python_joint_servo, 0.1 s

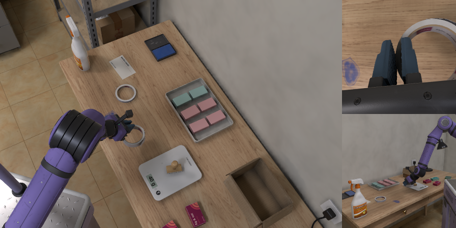R joints -69 55 20 109 -132 42 -33, 370 610 116, 43 60 -68, 80 -60 -1, 11. Camera 651 -5 1415, -9 48 -87, 96 27 5
arm.servo_j([-1.204, 0.953, 0.341, 1.894, -2.298, 0.740, -0.571])
arm.gripper.move(0.011)

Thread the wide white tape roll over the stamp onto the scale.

arm.servo_j([-1.159, 0.918, 0.313, 1.901, -2.245, 0.725, -0.582])
arm.gripper.move(0.008)
